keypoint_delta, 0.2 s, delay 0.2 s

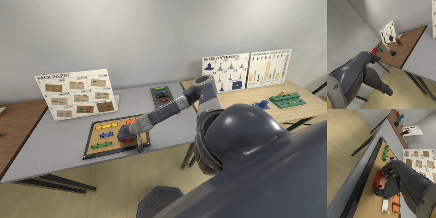R -202 595 299, -5 96 26, -99 -2 -11, 49, tips 14 15 124, 21 85 125, 4 74 126, -12 73 121, -28 75 109. L -615 371 -7, -35 93 14, 86 37 -35, 96, tips 15 12 123, 21 -106 124, 4 -106 125, -13 -107 122, -28 -104 102. Base. Head -40 48. Camera 626, 0 74 67, 100 0 0

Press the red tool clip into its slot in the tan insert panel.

R501502500494501499503501500t500499500i500501501m500501500r500500500l500500500 L500500500 B500500500
